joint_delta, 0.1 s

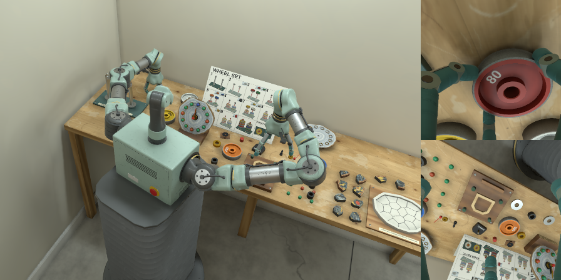R joints 136 63 -103 116 -109 134 86, 355 -326 313, 0 0 -100, -17 99 0, 142, tips 0 -82 147, 71 41 147, -71 41 147. L joints 82 46 -86 49 -126 104 -6, 595 475 30, -1 0 -100, 92 39 -1, 82, tips 0 61 146, 20 -13 143, -52 -34 146. Torso joints 362. Base. Camera -765 -637 1409, 63 33 -70, 55 -83 10

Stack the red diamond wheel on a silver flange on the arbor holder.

R500501500501500500500500t500500500i500500500 L539514489523489541530485t500480499i492504496m520522498 B500500500
